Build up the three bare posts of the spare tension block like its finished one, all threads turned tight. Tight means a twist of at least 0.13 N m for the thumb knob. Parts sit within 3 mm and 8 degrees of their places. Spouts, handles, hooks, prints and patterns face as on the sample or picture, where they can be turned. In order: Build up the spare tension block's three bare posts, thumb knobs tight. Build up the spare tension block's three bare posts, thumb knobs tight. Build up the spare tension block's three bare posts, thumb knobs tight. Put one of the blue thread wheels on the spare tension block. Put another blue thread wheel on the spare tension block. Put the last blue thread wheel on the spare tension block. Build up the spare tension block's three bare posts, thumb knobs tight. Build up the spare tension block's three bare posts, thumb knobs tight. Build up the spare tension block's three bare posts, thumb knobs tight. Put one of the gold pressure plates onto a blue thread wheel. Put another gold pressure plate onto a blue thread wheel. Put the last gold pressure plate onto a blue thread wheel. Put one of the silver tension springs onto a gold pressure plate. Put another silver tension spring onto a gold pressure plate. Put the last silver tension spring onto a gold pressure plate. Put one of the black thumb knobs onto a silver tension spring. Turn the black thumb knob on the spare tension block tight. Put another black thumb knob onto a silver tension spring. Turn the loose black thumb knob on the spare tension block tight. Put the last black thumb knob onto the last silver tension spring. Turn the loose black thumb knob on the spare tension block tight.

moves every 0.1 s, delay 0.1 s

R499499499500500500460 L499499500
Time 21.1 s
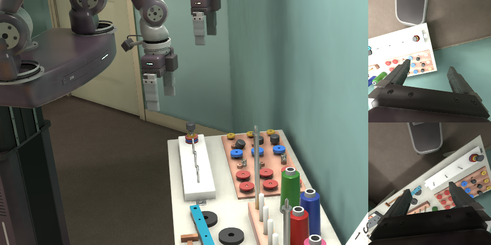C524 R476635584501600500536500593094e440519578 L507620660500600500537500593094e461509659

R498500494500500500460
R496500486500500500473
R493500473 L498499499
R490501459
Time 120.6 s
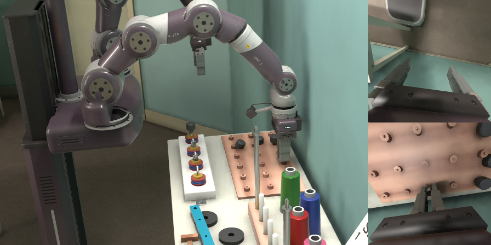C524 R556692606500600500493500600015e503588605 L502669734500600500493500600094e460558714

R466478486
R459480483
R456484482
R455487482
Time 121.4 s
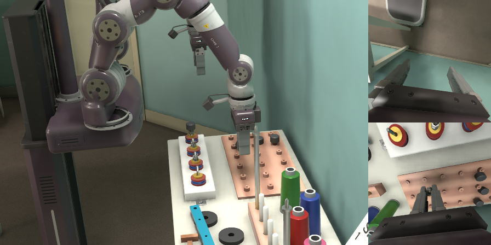C524 R525678592501600500493500600015e481566598 L502669734500600500493500600094e460558714

R454493481
R454495481
R456498483
R467502487
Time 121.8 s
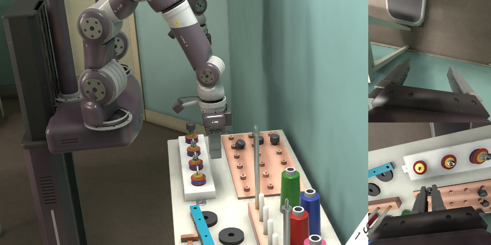C524 R508676584501600500493500600015e468560594 L502669734500600500493500600094e460558714

R479505491
R490504496
hold
hold
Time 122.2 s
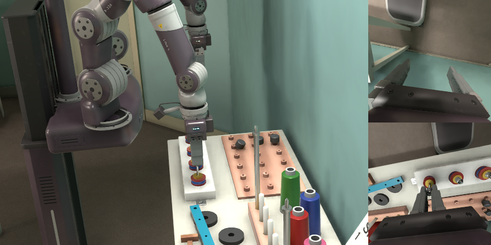C524 R496677579500600500493500600015e464559592 L502669734500600500493500600094e460558714

hold
R499501499
R499503499
R499505500
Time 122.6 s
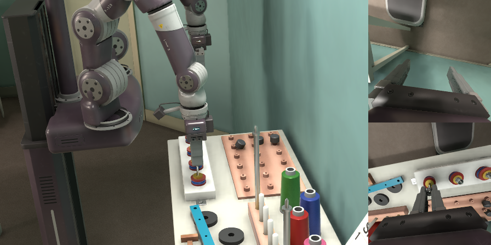C524 R496677579500600499493501600015e464559592 L502669734500600500493500600094e460558714

R499508500
R499511500
R499513500
R499511500
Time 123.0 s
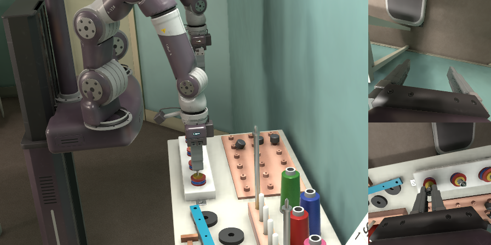C524 R496681579500600500493500600015e467561591 L502669734500600500493500600094e460558714

R500508500500501499511
R500504500
R499501500500500500500
hold
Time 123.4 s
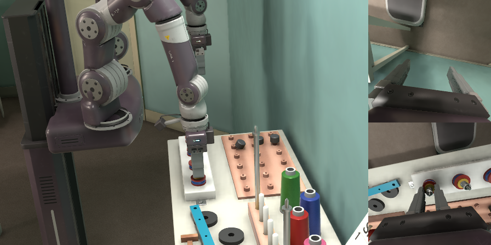C524 R496685579501600500494500600026e470564589 L502669734500600500493500600094e460558714

hold
hold
R499490501
R501481503500501500515
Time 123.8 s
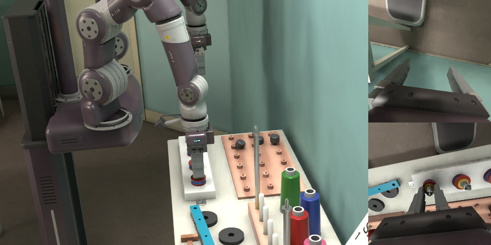C524 R496685579500600500494500600026e470564589 L502669734500600500493500600094e460558714

R508477515501503502500
R516478528501505504500
R523486536501508506500
R525495539502509506500
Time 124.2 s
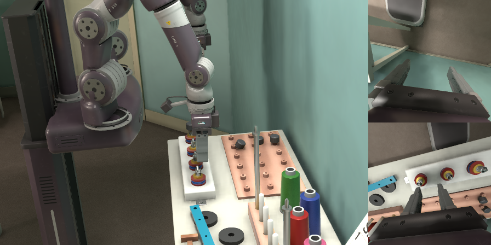C524 R499676585498600500498500600041e467559595 L501669734500600500493500600094e460558714

R526501540502509506500
R526504541502509506500
R525507541502508506500
R525508541502508505500
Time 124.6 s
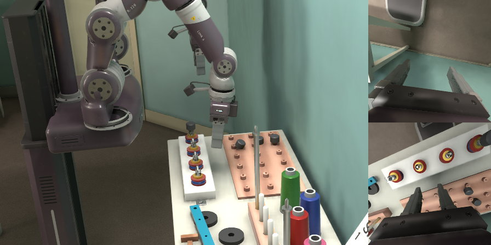C524 R511676606487599502513500599041e476563603 L502669734500600500493500600094e460558714

R525510541502509505500
R525512540502509505500
R524515539502509505500
R523516537502508505500
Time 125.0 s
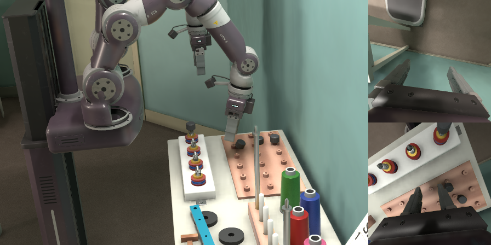C524 R522681624479598505526500597041e488571612 L502669734500600500493500600094e460558714

R517516528502506503500
R510514517502504502500
R504508508
hold
